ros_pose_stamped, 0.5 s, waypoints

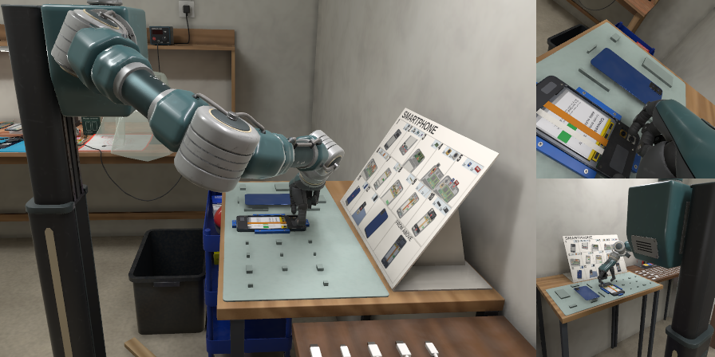R 462 -50 872, -6 0 -100, -2 100 0, 32, tips 15 15 110, 15 80 112, 7 44 74, -10 40 66, -22 39 60. Base. Camera 308 -979 1306, 9 94 -33, 100 -8 2
pose: {position: {x: 0.4620, y: -0.0501, z: 0.8721}, orientation: {x: 0.008, y: -1.000, z: 0.002, w: 0.028}}
gripper: {position: 0.0324}
thumb: {thumb_x: 0.0152, thumb_y: 0.0146, thumb_z: 0.1105}
index: {index_x: 0.0152, index_y: 0.0804, index_z: 0.1123}
middle: {middle_x: 0.0066, middle_y: 0.0436, middle_z: 0.0743}
ring: {ring_x: -0.0100, ring_y: 0.0400, ring_z: 0.0661}
little: {little_x: -0.0216, little_y: 0.0391, little_z: 0.0598}
base: {forward: 0.0000, left: 0.0000, turn_left: 0.000}

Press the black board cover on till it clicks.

pose: {position: {x: 0.4626, y: -0.0721, z: 0.8765}, orientation: {x: 0.006, y: -0.996, z: 0.064, w: 0.066}}
gripper: {position: 0.0381}
thumb: {thumb_x: 0.0148, thumb_y: 0.0101, thumb_z: 0.1139}
index: {index_x: 0.0148, index_y: 0.0829, index_z: 0.1150}
middle: {middle_x: 0.0064, middle_y: 0.0437, middle_z: 0.0748}
ring: {ring_x: -0.0100, ring_y: 0.0405, ring_z: 0.0661}
little: {little_x: -0.0214, little_y: 0.0391, little_z: 0.0601}
